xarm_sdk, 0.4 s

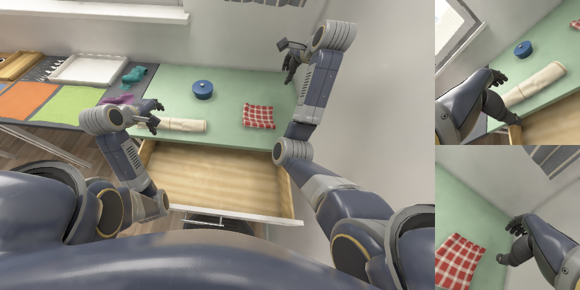R 664 -202 1032, 14 0 -99, 99 0 14, 60, tips 15 9 124, 21 84 125, 4 84 125, -13 84 122, -27 87 109. L 440 288 945, 19 0 -98, -98 0 -19, 92, tips 15 7 124, 21 -100 125, 4 -100 125, -13 -101 122, -28 -99 105. Base. Head 7 60. Camera 100 8 1396, 49 6 -87, 12 -99 0
right.set_servo_cartesian([664.0, -202.3, 1032.1, 171.8, 0.0, 90.0])
right.set_gripper_position(530)
right.move_thumb(14.9, 9.3, 124.5)
right.move_index(21.2, 84.3, 125.2)
right.move_middle(4.0, 84.0, 125.5)
right.move_ring(-12.8, 84.2, 121.7)
right.move_little(-27.3, 86.7, 109.2)
left.set_servo_cartesian([439.8, 288.3, 945.5, -168.8, -0.1, -89.9])
left.set_gripper_position(816)
left.move_thumb(14.7, 6.9, 124.1)
left.move_index(21.0, -100.4, 125.0)
left.move_middle(3.5, -100.2, 125.1)
left.move_ring(-12.6, -100.6, 121.7)
left.move_little(-27.6, -99.5, 104.9)
base.move(0.0, 0.0, 0.0)
head.move(6.8, 60.1)

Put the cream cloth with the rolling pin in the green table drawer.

right.set_servo_cartesian([663.7, -202.2, 1032.1, 171.9, -0.1, 90.1])
right.move_thumb(14.9, 9.0, 124.5)
right.move_index(21.2, 84.5, 125.2)
right.move_middle(4.1, 84.2, 125.5)
right.move_ring(-12.8, 84.4, 121.7)
right.move_little(-27.1, 86.7, 109.2)
left.set_servo_cartesian([484.1, 286.2, 927.5, -175.3, 0.1, -89.9])
left.set_gripper_position(839)
left.move_thumb(14.8, 8.3, 124.2)
left.move_index(21.0, -101.8, 125.0)
left.move_middle(3.5, -101.7, 125.1)
left.move_ring(-12.6, -102.5, 121.7)
left.move_little(-27.6, -101.6, 104.4)
base.move(0.0, -0.1, 0.0)
